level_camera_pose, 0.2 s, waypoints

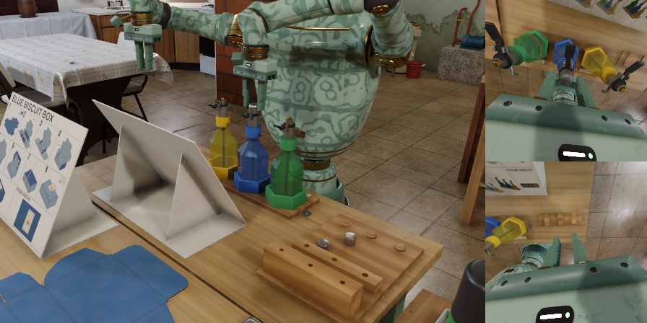R -294 281 1316, -1 100 -1, -85 -1 53, 22. L 32 335 1097, -1 100 0, -72 -1 69, 38. Base. Camera 590, 0 42 91, 100 -1 0
R427570579499600499415499553022 L508584524499600500428499569038 B500500500

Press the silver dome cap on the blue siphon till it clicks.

R427570579499600499415500553022 L508580524500600499428500569038
